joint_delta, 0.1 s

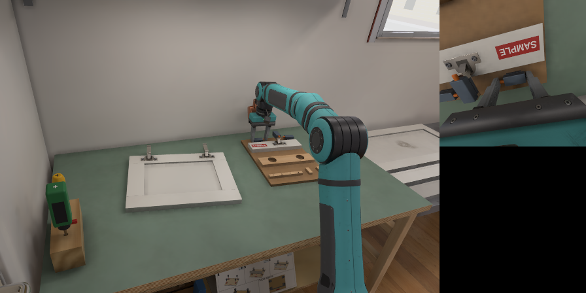R joints 17 25 77 0 77 -6, 871 -239 854, 0 0 -100, 19 98 0, 55. Base. Camera -115 524 1512, 75 -43 -50, -45 -89 8

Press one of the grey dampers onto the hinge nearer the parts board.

R500498502501495500460 B500500500
